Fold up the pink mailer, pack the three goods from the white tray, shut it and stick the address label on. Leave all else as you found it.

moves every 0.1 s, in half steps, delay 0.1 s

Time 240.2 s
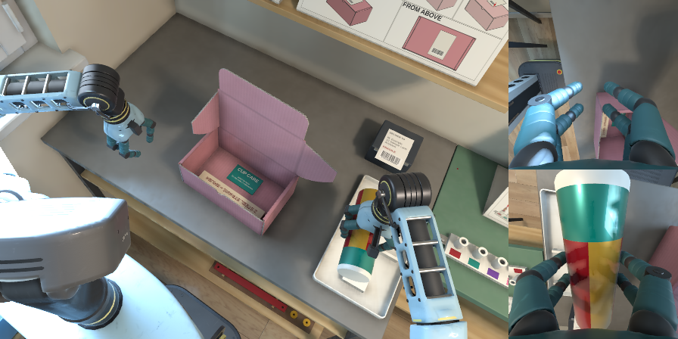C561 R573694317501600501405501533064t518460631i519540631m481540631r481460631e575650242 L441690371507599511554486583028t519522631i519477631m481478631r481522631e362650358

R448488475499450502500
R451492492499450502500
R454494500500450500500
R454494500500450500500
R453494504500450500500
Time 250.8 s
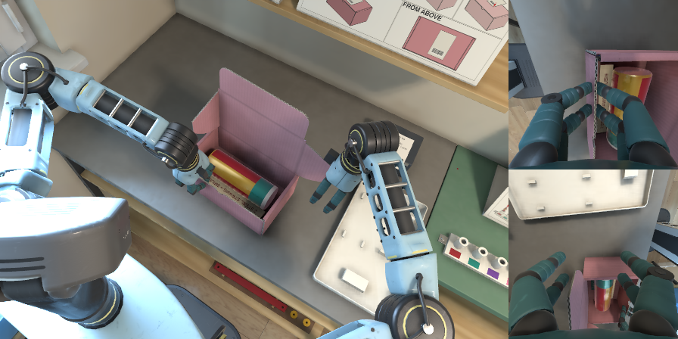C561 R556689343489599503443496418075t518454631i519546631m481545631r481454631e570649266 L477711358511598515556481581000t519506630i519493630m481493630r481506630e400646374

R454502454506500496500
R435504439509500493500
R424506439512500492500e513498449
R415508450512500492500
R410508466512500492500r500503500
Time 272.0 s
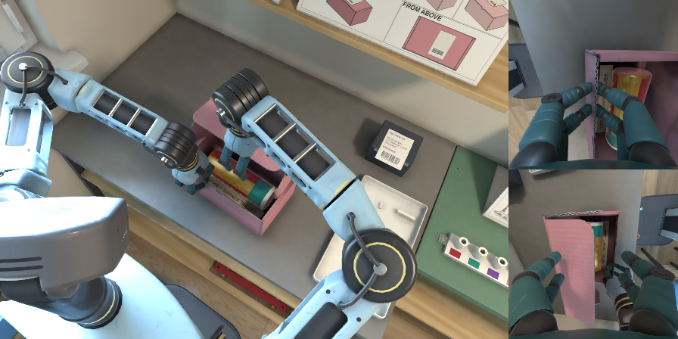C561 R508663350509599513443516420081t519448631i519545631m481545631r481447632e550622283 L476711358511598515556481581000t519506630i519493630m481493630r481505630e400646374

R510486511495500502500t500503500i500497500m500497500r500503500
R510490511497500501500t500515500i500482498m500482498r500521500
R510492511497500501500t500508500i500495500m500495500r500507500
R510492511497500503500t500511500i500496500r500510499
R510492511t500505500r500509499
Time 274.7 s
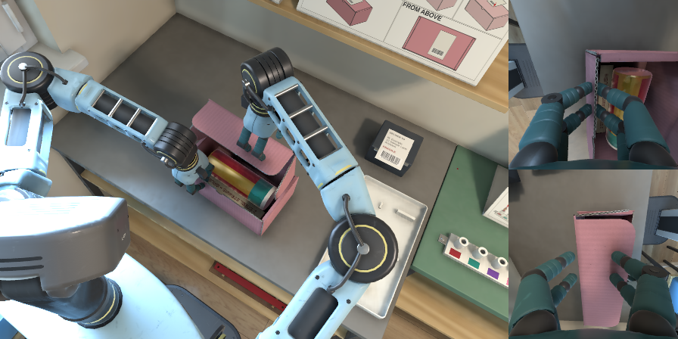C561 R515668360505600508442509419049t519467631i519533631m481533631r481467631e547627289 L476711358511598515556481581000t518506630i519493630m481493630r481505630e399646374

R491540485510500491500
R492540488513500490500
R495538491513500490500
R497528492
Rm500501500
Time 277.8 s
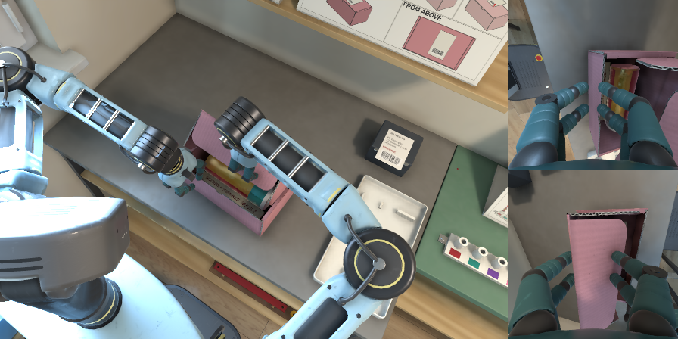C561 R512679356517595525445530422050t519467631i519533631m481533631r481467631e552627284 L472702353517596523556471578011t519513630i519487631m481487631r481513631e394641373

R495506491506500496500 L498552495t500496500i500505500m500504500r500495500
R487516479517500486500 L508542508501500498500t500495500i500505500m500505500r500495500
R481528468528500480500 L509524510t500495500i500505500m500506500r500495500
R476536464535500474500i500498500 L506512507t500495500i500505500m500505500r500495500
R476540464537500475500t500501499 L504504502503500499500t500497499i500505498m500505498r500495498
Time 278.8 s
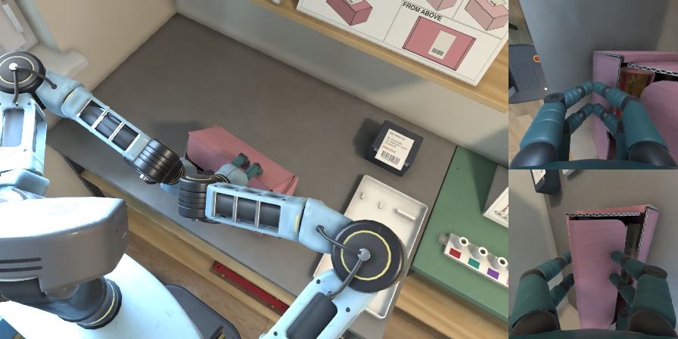C561 R506691347541572556458570442050t519467630i519532631m481533631r481467631e548623285 L472711353517596524555471578000t519506631i519494631m481494632r481506631e396645374

R485540478518498488500i500499501
R489528480497498503500 Lt500497498m500505497
R492516483478500516500t500502501m500499501e520506489
R493510486467500525500e531508479 Lt500498498r500495497
R494508489464500528500 L495486496497500501500t500499499i500503498m500504498r500497498
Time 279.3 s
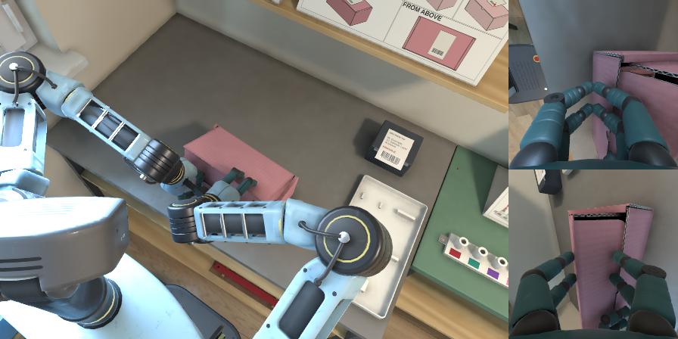C561 R504698344542569558460572443050t518467631i519533632m481532631r481467631e544624290 L472711353517596524556471578000t519506631i519494631m481493631r481506631e396645374

R494508489464500528500i500500499m500501500 L483464495494500504500t500503500i500498499m500498499r500502499
R495508491464500528500i500501499 L476444496493500506500t500507501i500492500m500493500r500508500
R495508491463500530500t500501500 L470434498491500507500t500508500i500491500m500491500r500509500
R497510492463500530500 L486440513486500512500t500505500m500493500
R496510494463500530500 L513454540480500515500t500502500r500503500
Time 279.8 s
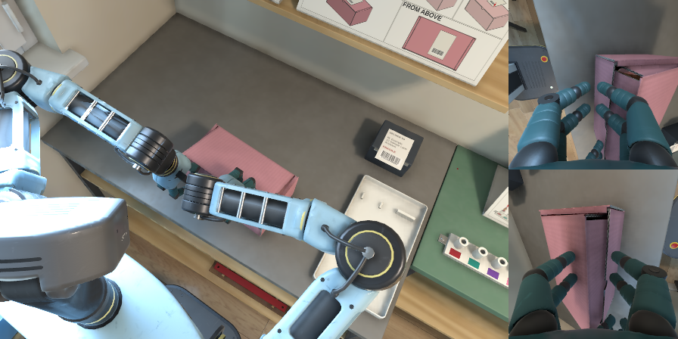C561 R502700342527589537448546428049t518467632i519533631m481533632r481468631e551628286 L468702353515597520556476579010t519514631i519487631m481487631r481513631e391643372

R498512495462500527500t500501499 L536472563477500518500i500499500m500499500
R499514497462500527500r500502500 L547488573478500516500e546496509
R499518497464500528500 L545504567484500513500e546500509
R499522497464500528500r500501500 L537520555t500499500i500501500m500501500r500499500e538506508
R499520497470500524500t500499500 L527532538e525512507
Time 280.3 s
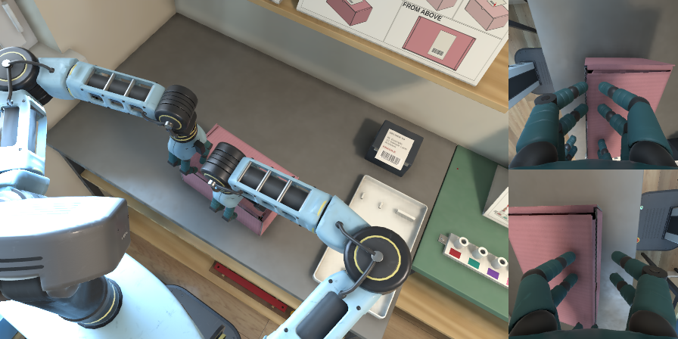C561 R501703341508599511442514420049t518468631i519533631m481533632r481468631e554634286 L475698365503600505558494581013t519515631i519485631m481485631r481514631e396641373

L516540522
Rr500501500 L507534509
hold
L501508498
hold
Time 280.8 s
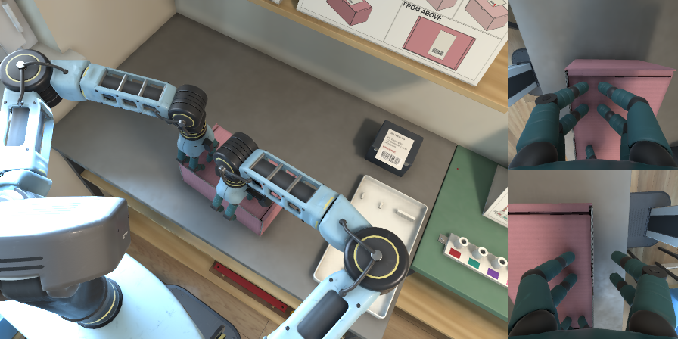C561 R501705340500600501441500419050t518467631i519533631m481533632r481468631e555639287 L477705369503600504558495581011t519514631i519486631m481486631r481514631e400644374

hold
hold
Rr500501500
Rr500500501
Rr500499500
L499500497
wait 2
R517468486509500493500m500499499r500501500 L501500498
R535438474520500485500r500501500
R560426456527500479500r500501500
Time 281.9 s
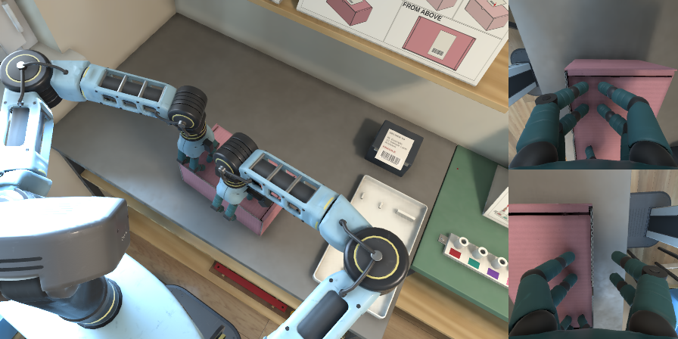C561 R502704340501600502442502419050t518467631i519533631m481533631r481467631e556638286 L478705369503600504558495581011t519514631i519486631m481486631r481513631e400644374

R580434445530500476500t500506500i500494500m500494500r500506500 L500500496500500500500
R595444441530500476500t500512500i500488500m500488500r500512500
R604452447532500477500t500512500i500488500e548482379 Lm500500501
R609456455533500475500t500503499i500495499m500495499r500506499 Li500500501
R612460468533502473500t500510497i500483495m500483495r500517495
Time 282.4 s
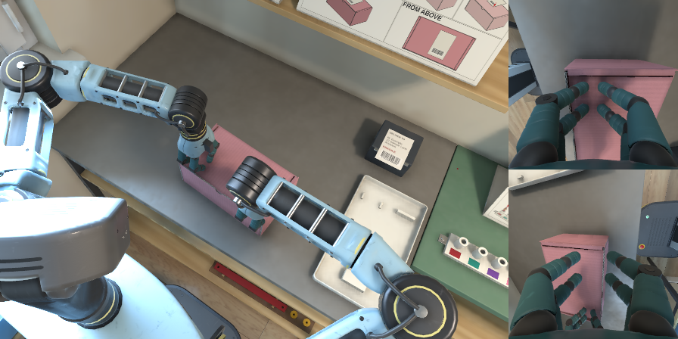C561 R518691331516596523444528422031t518477631i519524631m481523631r481477631e565631267 L478705369503600504558495581011t519514631i519486631m481486631r481513631e400644374

R614470493531502474500t500503500i500495499m500496499r500505499
R614482519528502475500t500510498i500486496m500487496r500514496
R613492540527500477500t500499501i500500501m500500501r500499501 Li500499500
R613498551527500479500t500497501i500506502m500506502r500493502 L500500500
R613500555527500479500t500495502m500508503r500491503e508526471
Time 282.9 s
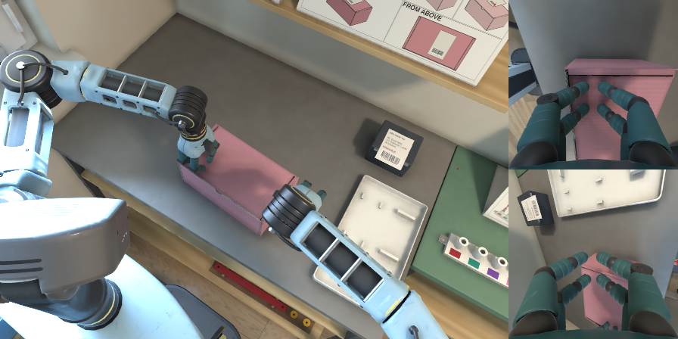C561 R542686331530585543450553431010t518486629i519511628m481511628r481490628e571635247 L478705369503600504558495581011t519514631i519487631m481487631r481513631e400644374

R613502557527500479500i500506502e507524479
R611510556527500479500m500503501e506526485
R608520558526498481500e508532491 Lm500499500
R607532555523494482500e508532492
R607540555522492484500
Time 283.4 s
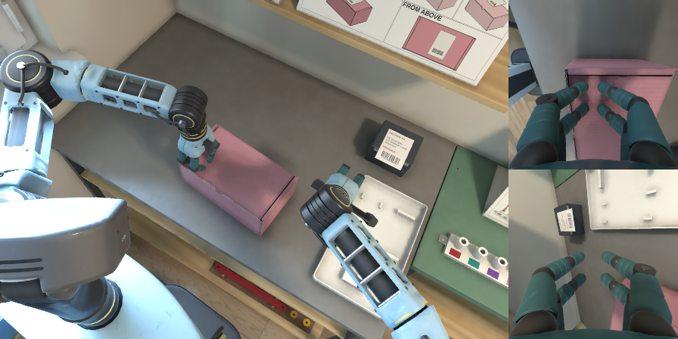C561 R565687344540571557458570442023t518481631i519519631m481519631r481481631e573640243 L478705369503600504558495581011t519514631i519486631m481486631r481513631e400644374

R605546554522492484500
R604548556522492484500
R604550556522490484500
R597548553522490485500e503532529
R570534535516492487500e501524522 Li500501500
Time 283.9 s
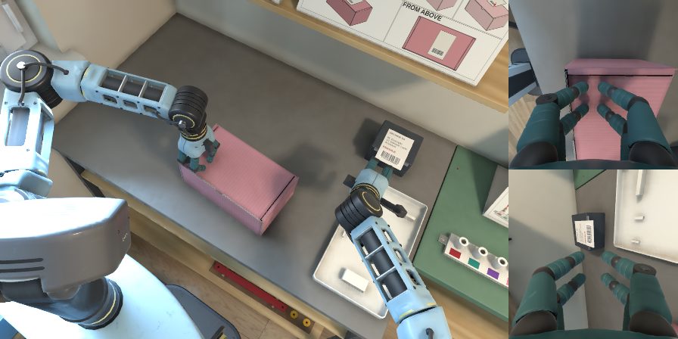C561 R586696357544557569469582452023t518481631i519520631m481520631r481481631e574648245 L478705369503600504558495581011t519514631i519486631m481486631r481513631e400644374

R537518516509496493500
hold
hold
R500500500
hold
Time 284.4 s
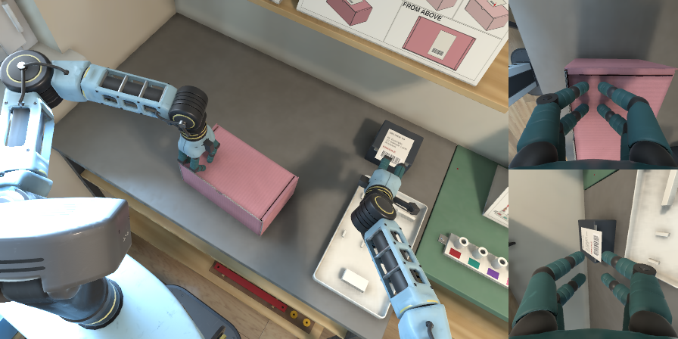C561 R595700362544550574474586457023t518481631i519520631m481520631r481481631e575650247 L478705369503600504558495581011t519514631i519487631m481486631r481513631e400644374

R506516507503500497500 Li500499500
R515546520509500495500 Lm500501500
R521562527511498494500
R516556529511498494500e496572524
R510540526509498495500e492598508
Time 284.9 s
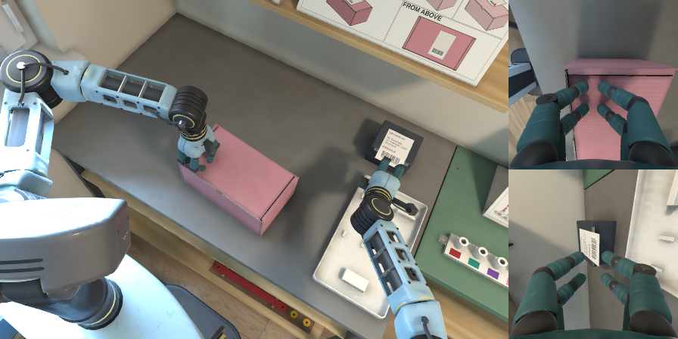C561 R598706364545547576476588460023t518481631i519520631m481520631r481481631e574654250 L478705369503600504558495581011t519514631i519486631m481486631r481513631e400644374

R504528526507498494500e481634498
R514526519506500496500e464660498 Li500501500
R527526518506502496500e456646507 Lm500499500
R538526518e454614521
R535522524503504497500
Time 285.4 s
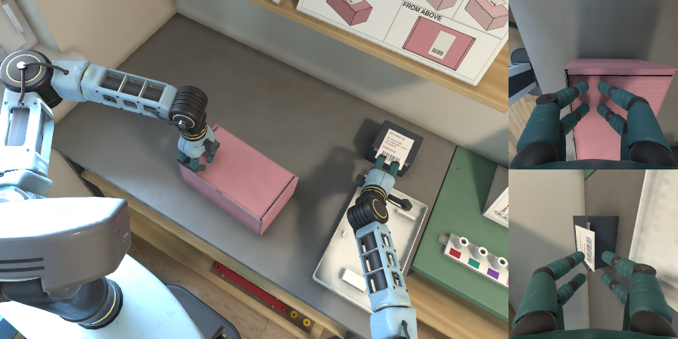C561 R599712371544542579479591463023t518481631i519520631m481520631r481481631e570679251 L478705369503600504558495581011t519514631i519486631m481487631r481513631e400644374

R527514529
R516506522
hold
hold
Rt500505500i500495500m500496500r500505500
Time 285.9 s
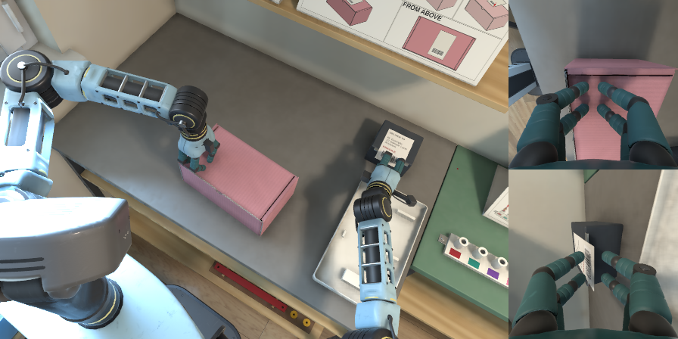C561 R605715376546541579480591464023t518481631i519520631m481520631r481481631e566687257 L478705369503600504558495581011t519514631i519486631m481486631r481513631e400644374

hold
Rt500505500i500495500m500496500r500505500 Li500499500
Rt500505500i500495500m500496500r500505500
Rt500505500i500495500m500496500r500505500
R498498499t500505500i500495500m500496500r500505500
